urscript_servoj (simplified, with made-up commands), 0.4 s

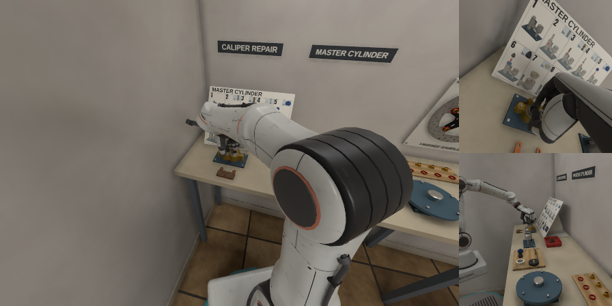R joints -13 4 109 -55 56 58, 630 38 49, 3 -2 -100, 80 -60 3, 0, tips 25 54 152, 27 77 154, 9 61 104, -14 57 93, -30 56 84. Torso joints 335. Camera 24 141 561, 75 -14 -65, -18 -98 0
servoj([-0.2336, 0.0616, 1.9005, -0.9670, 0.9766, 1.0136])
rq_move(255)
set_thumb([0.025, 0.054, 0.152])
set_index([0.027, 0.077, 0.154])
set_middle([0.009, 0.061, 0.104])
set_ring([-0.014, 0.057, 0.093])
set_little([-0.030, 0.056, 0.084])
set_torso([0.335])

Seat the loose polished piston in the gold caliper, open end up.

servoj([-0.2331, 0.0693, 1.9135, -0.9725, 0.9600, 1.0341])
set_thumb([0.025, 0.054, 0.153])
set_index([0.026, 0.079, 0.155])
set_middle([0.009, 0.062, 0.096])
set_ring([-0.015, 0.057, 0.085])
set_little([-0.030, 0.058, 0.077])
